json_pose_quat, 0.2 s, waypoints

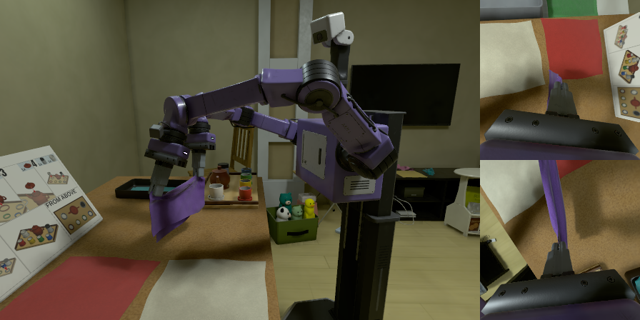R 542 79 186, 6 26 -96, 84 -54 -9, 2. L 647 244 191, 32 27 -91, 83 -54 14, 2. Base. Camera 547 900 410, -16 -96 -22, -99 17 -1
{"right": {"position": [0.542, 0.079, 0.186], "rotation": [0.102, -0.873, -0.468, -0.092], "gripper": 0.002}, "left": {"position": [0.647, 0.244, 0.191], "rotation": [0.038, -0.852, -0.478, -0.212], "gripper": 0.002}, "base": [0.000, 0.000, 0.000]}

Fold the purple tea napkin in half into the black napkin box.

{"right": {"position": [0.526, 0.054, 0.182], "rotation": [0.076, -0.839, -0.534, -0.069]}, "left": {"position": [0.608, 0.234, 0.187], "rotation": [0.052, -0.828, -0.535, -0.161]}}
